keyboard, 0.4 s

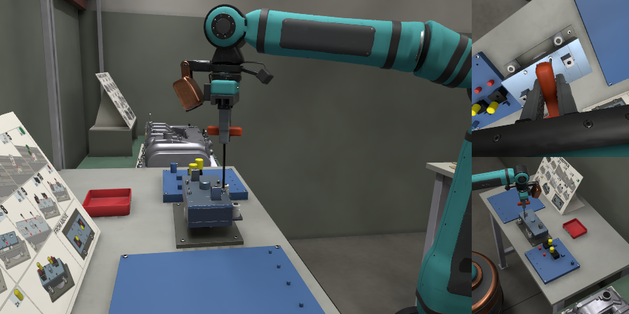R -19 146 798, 0 100 0, -10 0 -99, 17. Camera 1241, 1 23 97, 100 -3 0

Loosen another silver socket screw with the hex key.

> d1 e47 x17
